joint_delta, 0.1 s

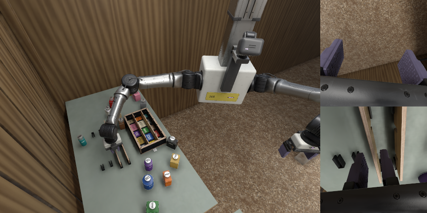R joints 106 80 -122 77 97 -76 -37, 443 -658 82, 0 0 -100, -52 85 0, 24. L joints 114 36 -97 89 110 -98 53, 552 191 334, 0 0 -100, 0 -100 0, 94. Torso joints 245. Camera 958 -348 961, -71 -5 -70, -8 100 0

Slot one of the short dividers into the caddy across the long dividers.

R498499501498501501494500
